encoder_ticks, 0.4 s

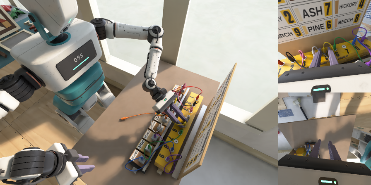R joints 99 76 -90 116 105 -85 -35, 400 -297 171, 7 25 -96, -97 26 0, 33. L joints 82 34 -108 101 10 -55 -84, 650 99 95, 87 -16 -47, -18 -98 0, 27. Torso joints 342. Base. Camera 655 -271 788, -35 49 -80, 84 53 -4
3174,2915,1028,3365,3238,1084,1652,33,2982,2434,824,3202,2158,1424,1090,27,342,0,0,2048

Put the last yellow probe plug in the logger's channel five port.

3174,2916,1028,3366,3238,1084,1653,33,2995,2454,825,3246,2167,1400,1085,27,342,0,0,2048
